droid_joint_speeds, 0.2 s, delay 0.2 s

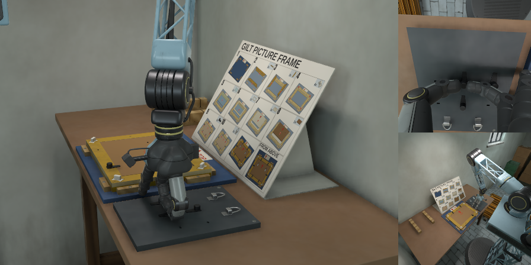R joints 14 74 -29 115 -78 -28 -31, 441 -335 5, 0 -1 -100, 9 100 -1, 9, tips 0 -19 157, 30 119 162, 0 13 159, -30 119 162. Torso joints 820. Base. Camera 26 -1308 538, 42 85 -31, 90 -45 0

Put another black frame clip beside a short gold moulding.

[-0.02, -0.34, 0.05, 0.22, -0.23, 0.14, 0.60, 1.00, 0.000, 0.000, 0.000, 0.000, -0.026, 0.014, 0.000, 0.000, 0.000, 0.000, -0.023, 0.012, -0.003, 0.000, 0.000, 0.00]
